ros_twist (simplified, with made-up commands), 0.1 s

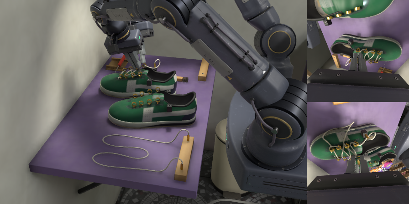R 489 -130 127, -23 42 -88, -96 6 27, 12. L 491 -92 130, -28 -32 -90, 96 -6 -28, 2. Base. Camera 210 913 645, 18 -82 -54, -98 -22 0

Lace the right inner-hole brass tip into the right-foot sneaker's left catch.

right_twist: {linear: {x: 0.000, y: 0.000, z: 0.000}, angular: {x: 0.00, y: 0.00, z: 0.00}}
right_gripper: {position: 0.000}
left_twist: {linear: {x: 0.004, y: 0.003, z: 0.002}, angular: {x: 0.00, y: 0.00, z: 0.00}}
left_gripper: {position: 0.000}
cmd_vel: {linear: {x: 0.000, y: 0.000}, angular: {z: 0.00}}
